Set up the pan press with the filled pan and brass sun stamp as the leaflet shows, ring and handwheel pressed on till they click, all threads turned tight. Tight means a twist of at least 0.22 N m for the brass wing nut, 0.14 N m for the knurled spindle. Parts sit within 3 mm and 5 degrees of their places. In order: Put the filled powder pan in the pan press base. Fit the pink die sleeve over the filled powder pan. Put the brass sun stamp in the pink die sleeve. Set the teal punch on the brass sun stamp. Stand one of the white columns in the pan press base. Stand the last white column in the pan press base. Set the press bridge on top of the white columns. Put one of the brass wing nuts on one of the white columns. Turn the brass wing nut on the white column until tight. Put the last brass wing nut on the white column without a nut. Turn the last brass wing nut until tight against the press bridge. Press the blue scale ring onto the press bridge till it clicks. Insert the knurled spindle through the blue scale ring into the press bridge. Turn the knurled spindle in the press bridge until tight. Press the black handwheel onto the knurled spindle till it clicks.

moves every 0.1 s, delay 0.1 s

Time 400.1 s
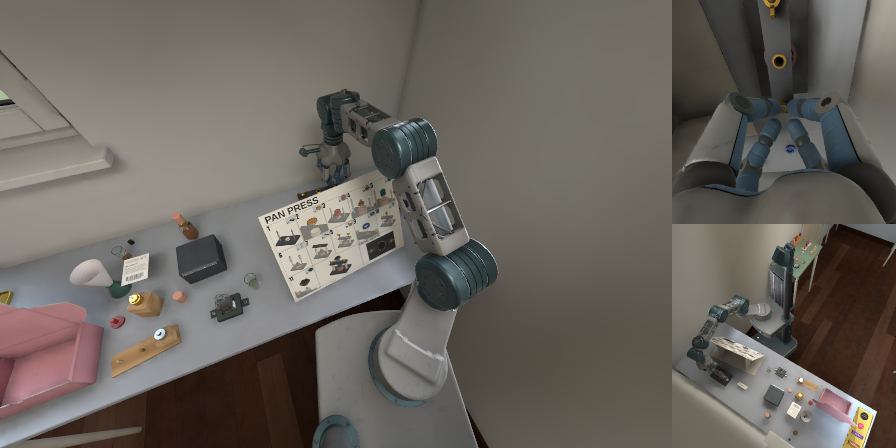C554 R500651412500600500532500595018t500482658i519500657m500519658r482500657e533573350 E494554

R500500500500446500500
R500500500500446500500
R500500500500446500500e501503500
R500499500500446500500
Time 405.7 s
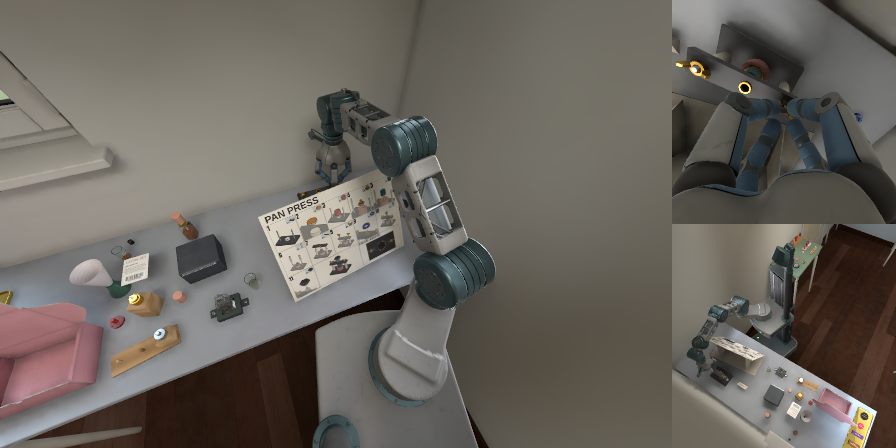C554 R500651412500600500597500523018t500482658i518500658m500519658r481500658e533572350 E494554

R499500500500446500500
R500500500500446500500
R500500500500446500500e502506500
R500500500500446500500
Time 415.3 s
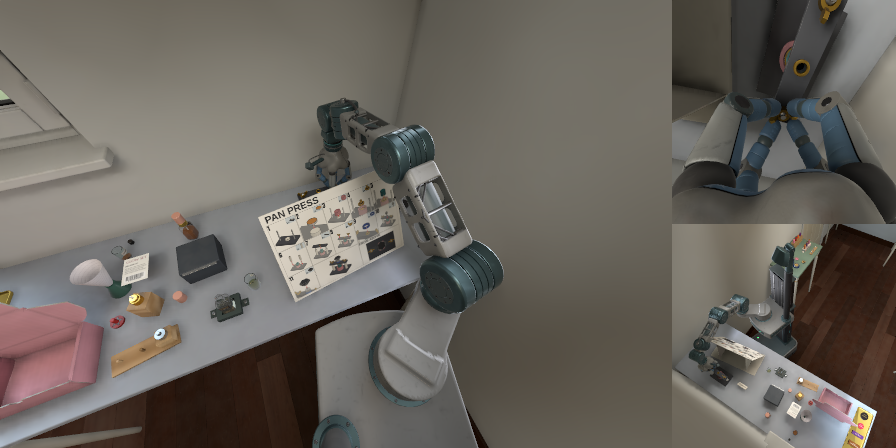C554 R500657412500600500528500596018t500482658i518500657m500519657r481500657e534576350 E494554

R500500500500554500500
R500500500500554500500
R500500500500553500500r502500500
R500500500500553500500i499500500e500500500
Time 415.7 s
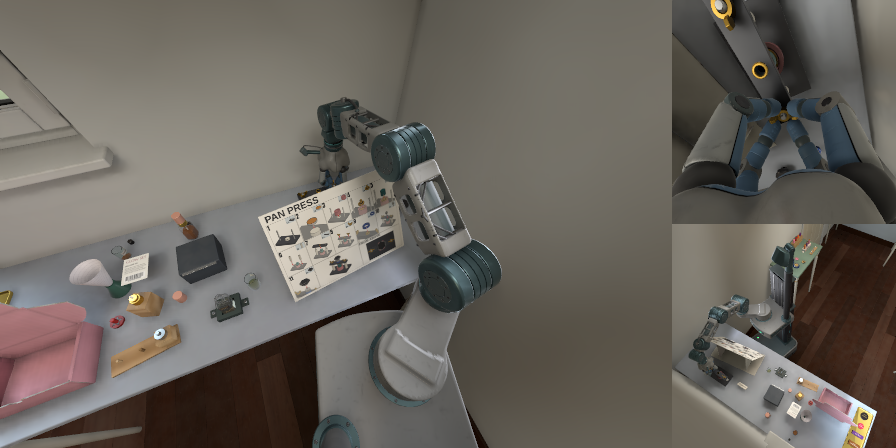C554 R500657412500600500588500548018t500482658i519500657m500519657r481500657e533574350 E494554

R500500500500554500500
R500500500500554500500
R500500500500553500500i499500500
R500500500500553500500
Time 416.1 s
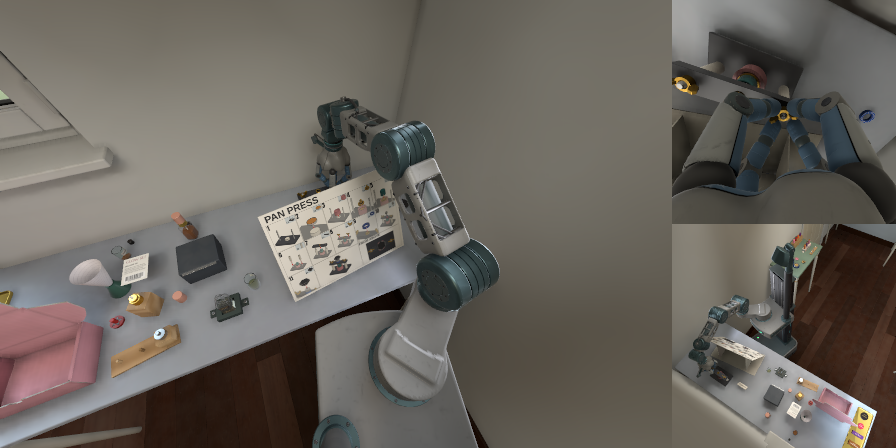C554 R500657412500600500596500473018t500482658i519500657m500519657r481500658e533574351 E494554

R500500500500550500500e500499500
R500500500500532500500
R500500500500513500500
Rr501500499
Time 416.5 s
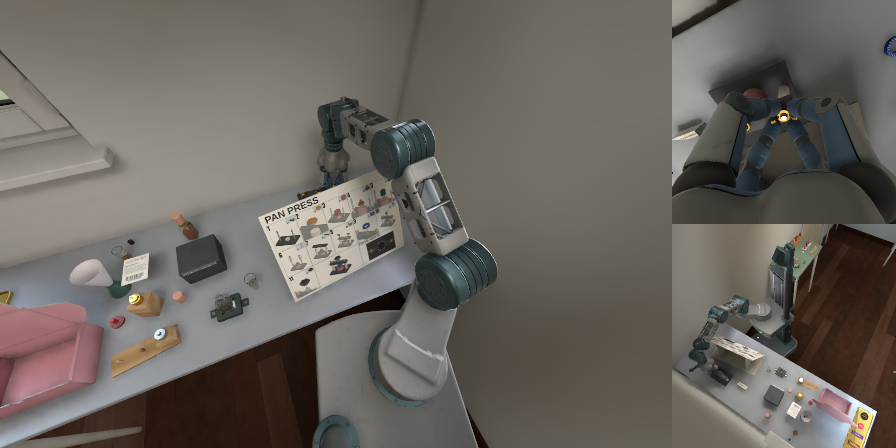C554 R500657412500600500566500425018t500482658i519500658m500519657r482500658e533574351 E494554

hold
hold
R500494500
R500488500
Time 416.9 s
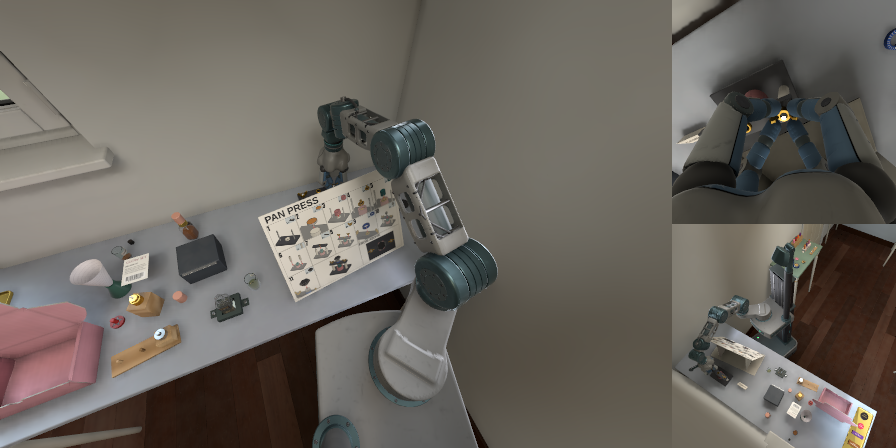C554 R500656412500600500566500425018t500482658i519500658m500519657r481500657e533573350 E494554

R500486500
R500489500500496500500
R500494500500478500500
R500497500500458500500i501500500r499500500
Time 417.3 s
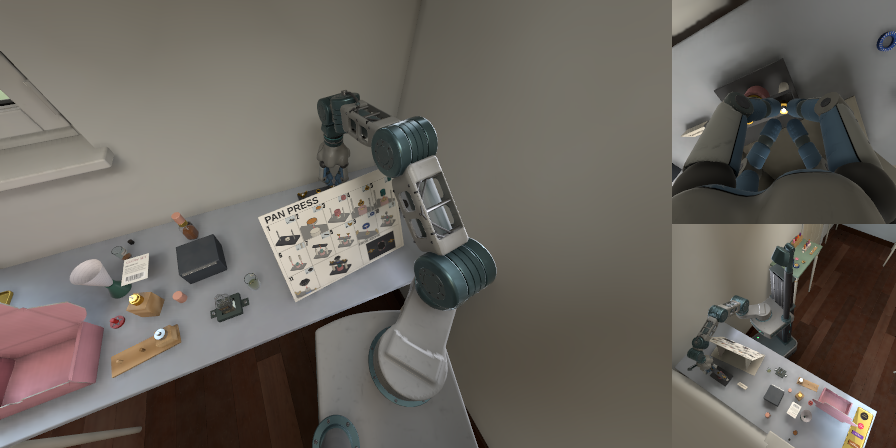C554 R500652412500600500580500440018t500482658i518500658m500519657r482500657e533572350 E494554

R500499500500448500500e501506501
R500500500500446500500
R500500500500446500500
R500500500500446500500
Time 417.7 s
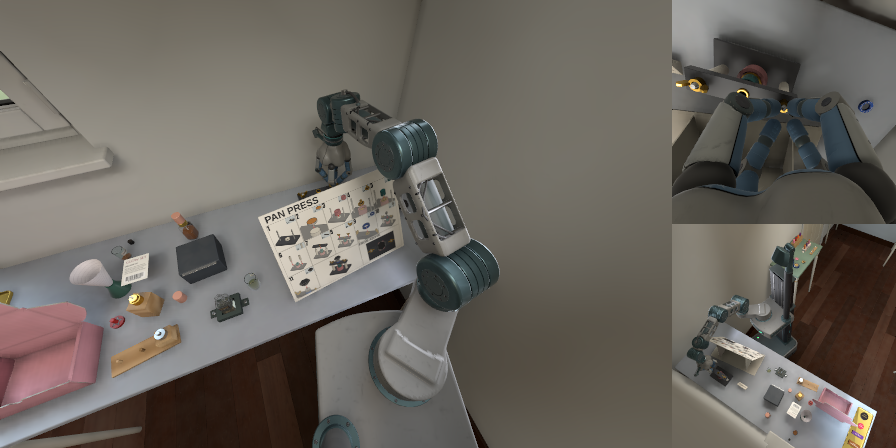C554 R500651412500600500600500504018t500482658i519500658m500519657r481500657e533573350 E494554

R500500500500446500500
R500500500500446500500e501504500
R500500500500446500500
R500500500500446500500
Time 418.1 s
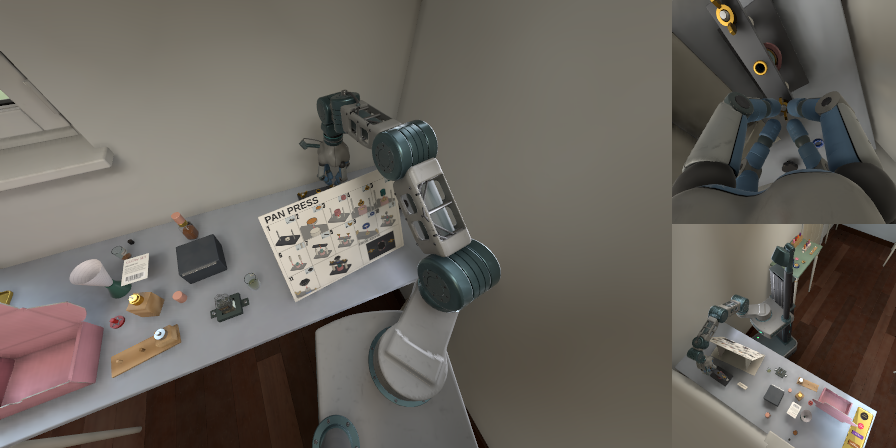C554 R500651412500600500567500574018t500482658i519500658m500519657r481500657e534574350 E494554

R500500500500446500500
R500500500500446500500e501503500
R500500500500446500500
R501500500500446500500
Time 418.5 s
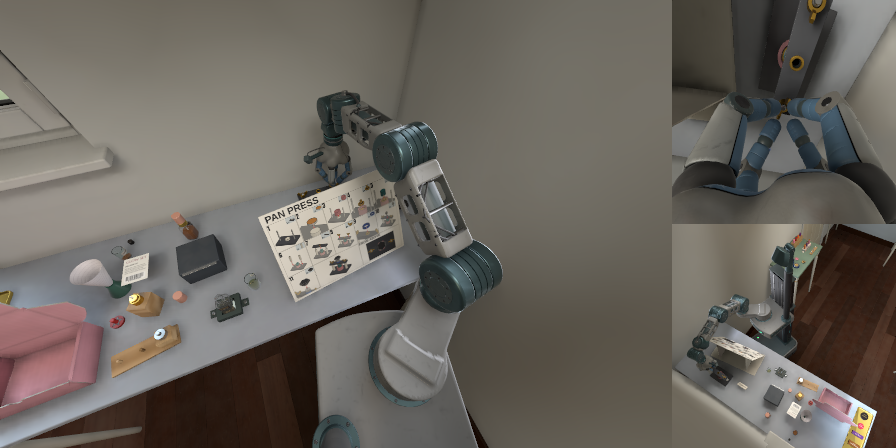C554 R500651412500600500495500600018t500482658i519500658m500519657r481500657e534575350 E494554

R500500500500446500500e501505501
R500500500500446500500
R500500500500446500500
R500500500500446500500
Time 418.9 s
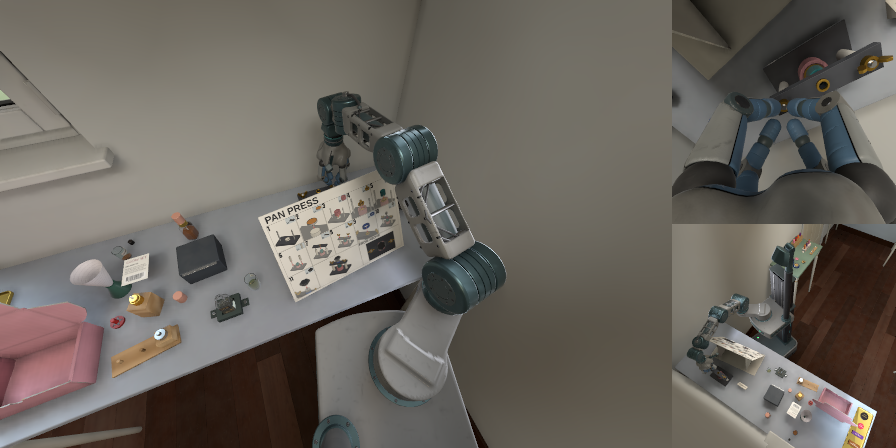C554 R500652412500600500426500567018t500482658i519500658m500519657r481500657e534576350 E494554

R500500500500446500500
R500500500500446500500e501506500
R500500500500446500500
R500500500500446500500
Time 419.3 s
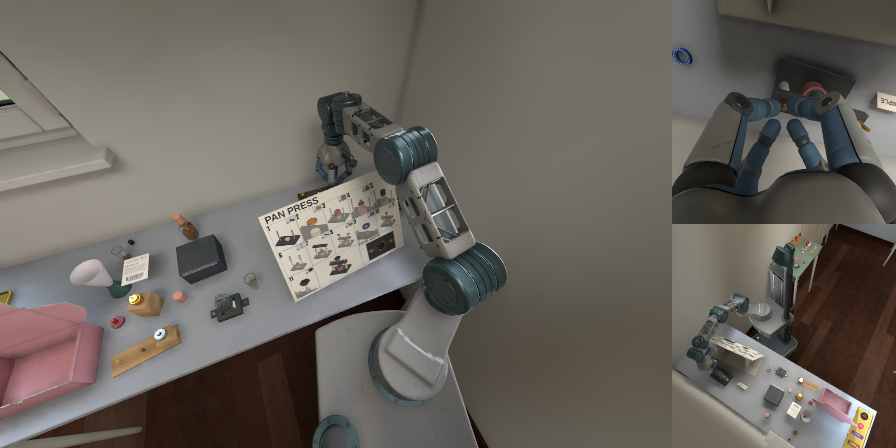C554 R500652412499600500400499495018t500482658i519500658m500519657r481500657e535577350 E494554

R500500500501446500500
R500501500501450500500
R500507499500468500500
R500513500
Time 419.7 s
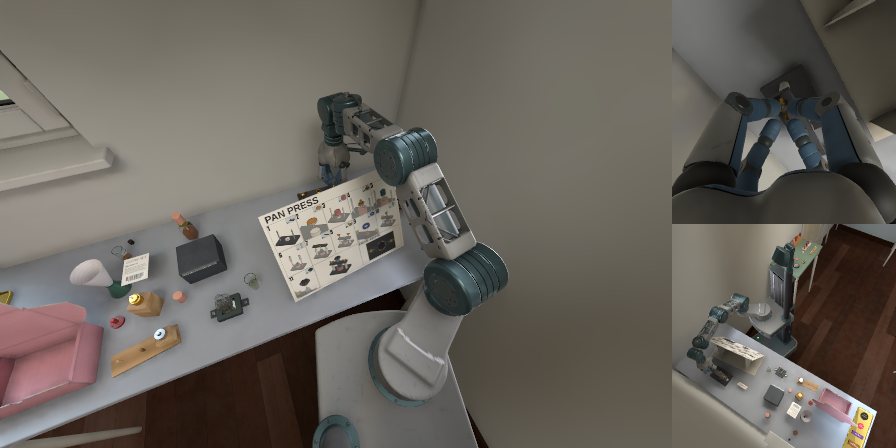C554 R500653412499600500424500435018t500482658i519500658m500519657r481500657e535578350 E494554

R500514500500498500500
R500510500500504500500
R500505500500521500500e500504501
R500502500500540500500e500502500
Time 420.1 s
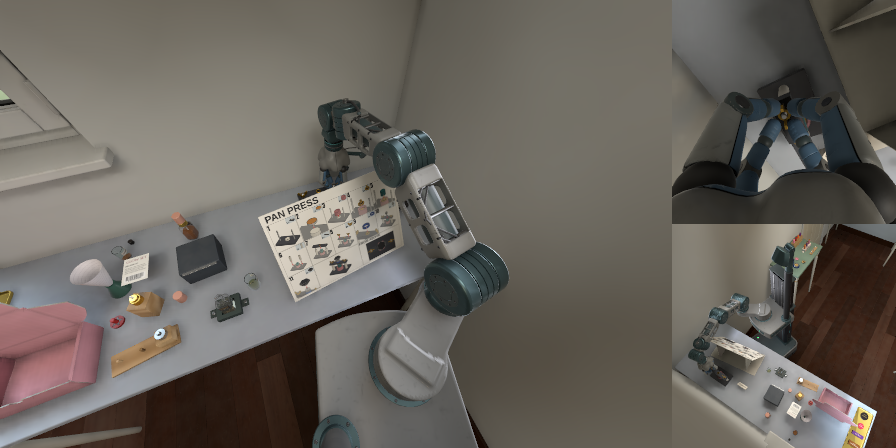C554 R500657412500600500414499450019t500482658i519500658m500519657r481500657e535579350 E494554

R500501500500550500500m500499500
R500500500500552499500
R500500501500552499500
R500500500500553500500m500499500e500500501
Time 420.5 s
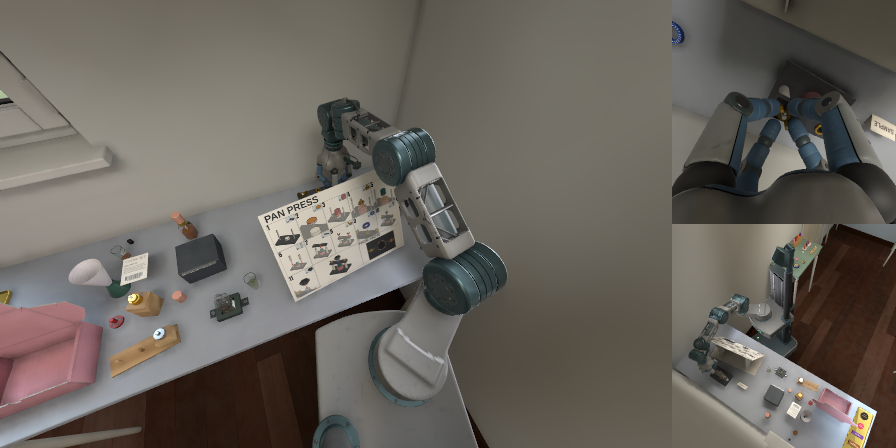C554 R500656412500600500401500513019t500481658i519500658m500519658r481500657e534577350 E494554

R500500500500553500500t500500499m500499500
R500500500500552500500
R500500500500552500500t500501499
R500500500500552500500m500499500e501500499
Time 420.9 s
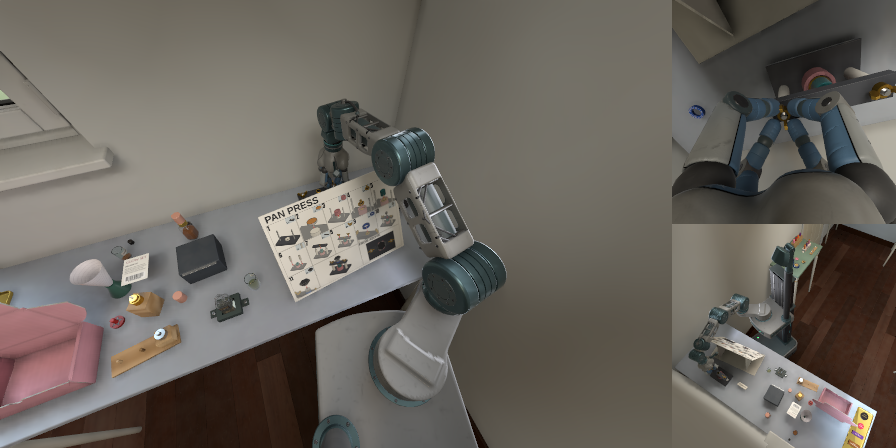C554 R500657412500600500437500578019t500481657i519500658m500519658r481500657e534577350 E494554

R500500500500552500500
R500500500500552500500
R500500500500552500500
R500499500500552500500t500502500
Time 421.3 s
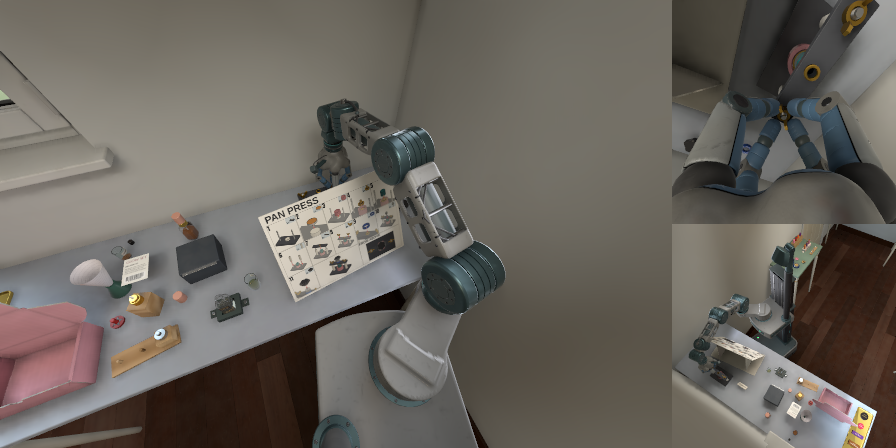C554 R500657412500600500517500599019t500481657i519500658m500519658r481500657e534577350 E494554

R500500500500552500500e500499500
R500500500500549500500m500498499
R500500500500532501500
hold
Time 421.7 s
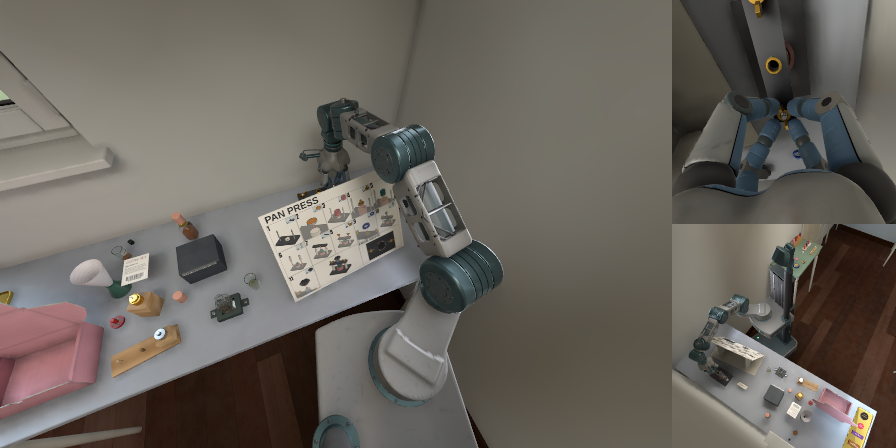C554 R500657412500600500565500576020t500481658i519500658m500520658r481500657e534576350 E494554

R500500501500503500500m500497498
Rt500503499
Rm500496498
R500495501t500498499i504500500m500501498r496500500
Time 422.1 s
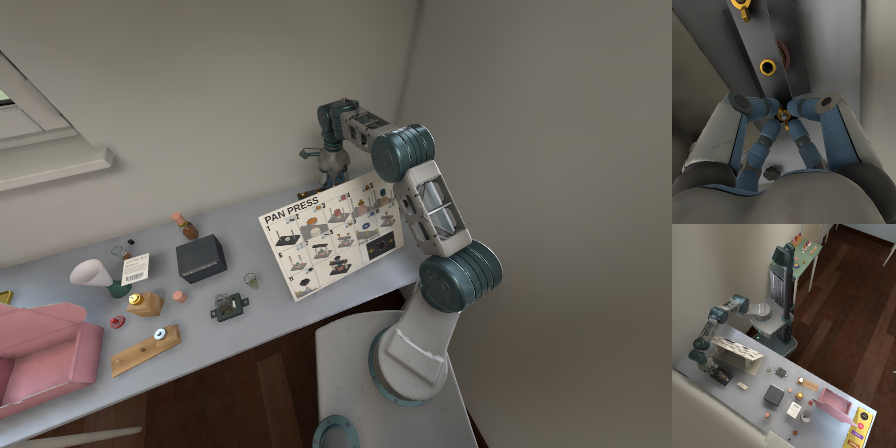C554 R500657412500600500566500575020t500481658i519500658m500520658r481500657e533576351 E494554

R500486501t500497499m500502498
R508479504501503500500
R523478509501507500500t500499499m500501500
R539487515500511500500t500499500
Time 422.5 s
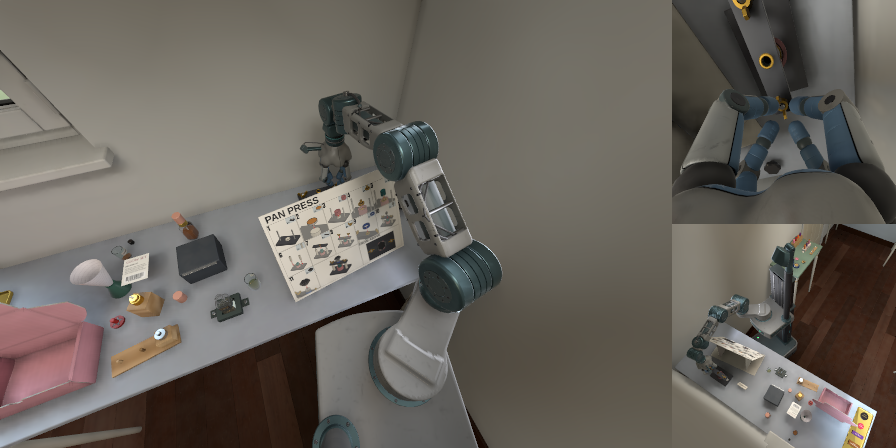C554 R504650414500600501570500572025t500478657i523500658m500522656r478500657e536573350 E494554

R548498519499513500500m500501501e524505507
R551507520499514500500e524509511
R552510521500515500500e524510511
R551512521500515500500e523511511
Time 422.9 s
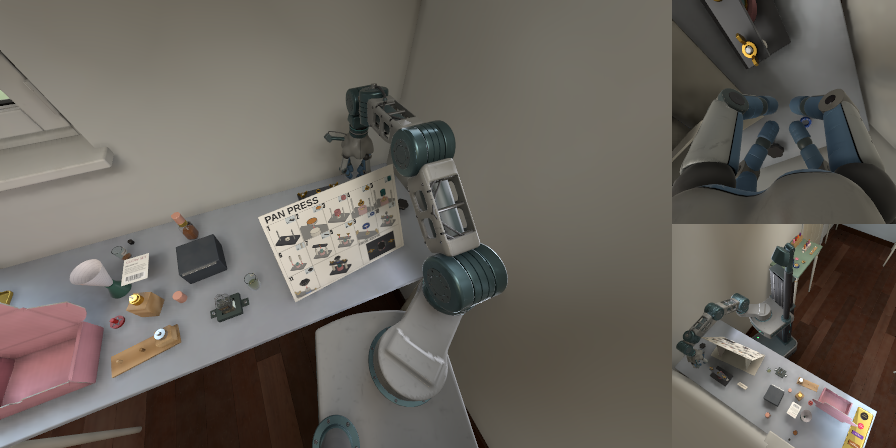C554 R525651422500600500583500556027t500477657i523500658m500523657r477500657e546576354 E494554

R550516520500515500500
R544523518500514500500
R536531515501512500500
R524532510501508499500
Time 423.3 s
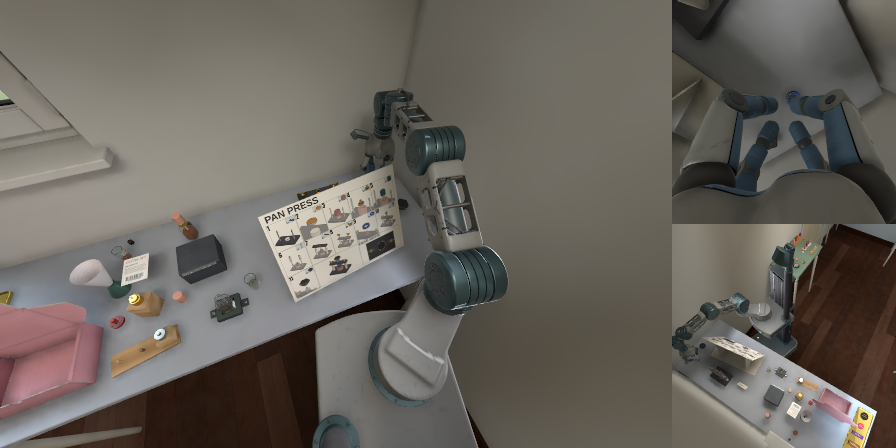C554 R543661429499600499592501538027t500477657i523500658m500523657r477500657e554582359 E494554

R512527504
R502517501
R500507500
hold
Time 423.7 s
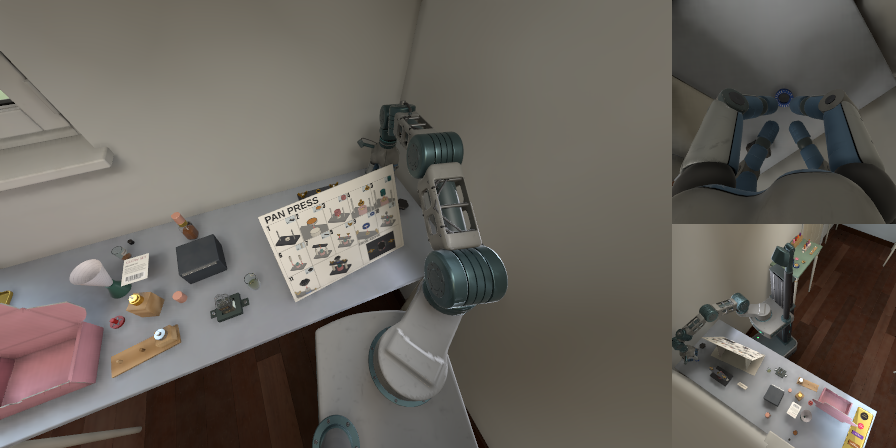C554 R547669430500600500594500535027t500477657i523500658m500523657r477500657e555586361 E494554

hold
hold
R500508499
R500516499
R500523499e501512502
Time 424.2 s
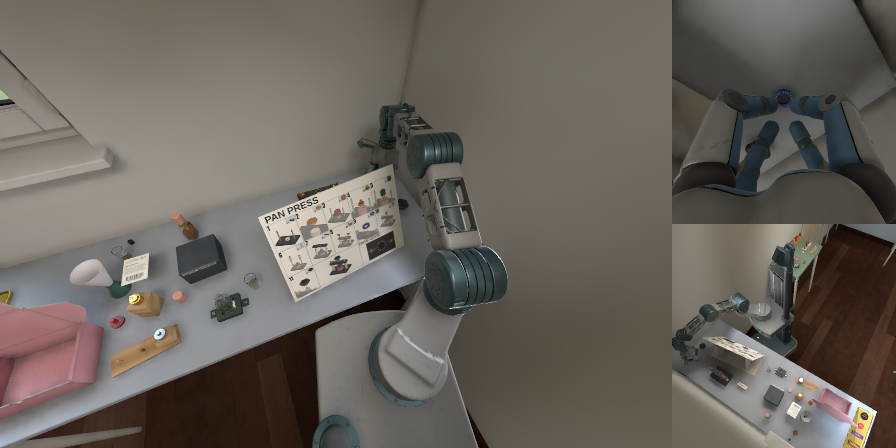C554 R547671430500600500594500535027t500477657i523500658m500523657r477500657e555587361 E494554

R500524500e501515503
R500521499
R500515500
hold
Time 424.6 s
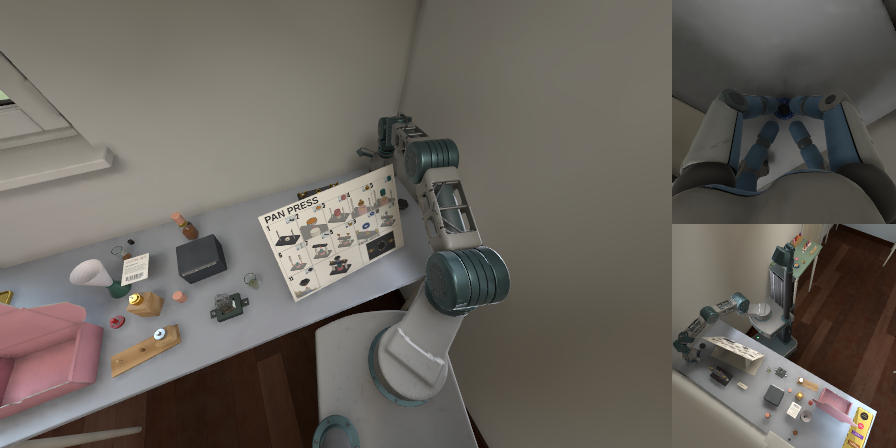C554 R547680430500600500593500535027t500477657i523500658m500523657r477500657e555592362 E494554

R500502500
hold
hold
hold
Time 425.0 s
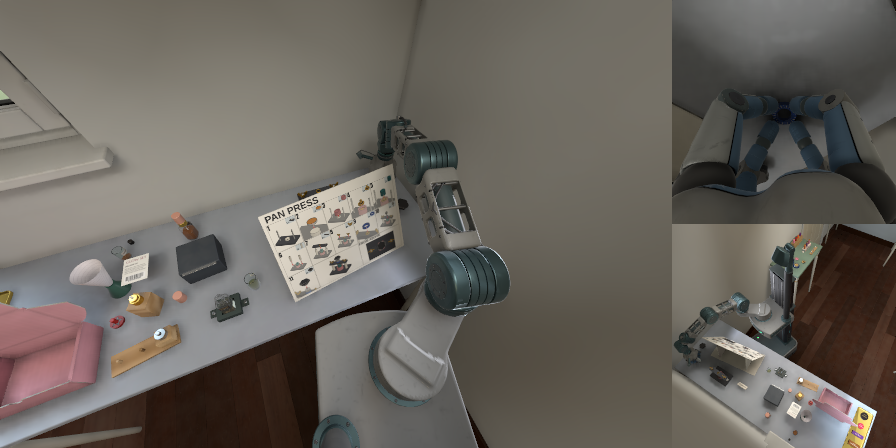C554 R547681430500600500593500536027t500477657i523500658m500523657r477500657e555592362 E494554

Rt500504500i495500500m500496500r504500500
hold
Rt500504500i495500500m500496500r504500500
Rt500501499i497500498m500498499r502500499
